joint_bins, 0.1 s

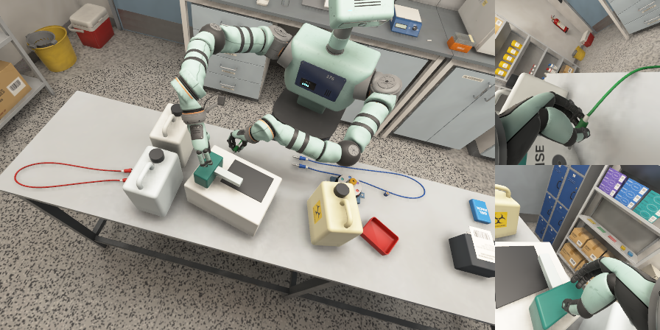R joints 108 54 -86 59 141 -70 16, 658 -162 228, -11 18 -98, 85 52 0, 28, tips 12 19 104, 20 60 105, 5 60 105. L joints 82 15 -59 81 94 -73 0, 471 -161 52, 18 -1 -98, 7 100 0, 10, tips 13 -29 104, 20 -52 105, 5 -51 105. Torso joints 235. Base. Camera 991 81 853, -50 -18 -85, -48 87 11

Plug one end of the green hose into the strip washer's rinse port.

128 128 128 128 128 128 128 89 128 128 128 128 128 128 128 128 128 128 128 128 128 128 128 128 0 128 128 128 128 128 128 128 128 128 128 128 128 128
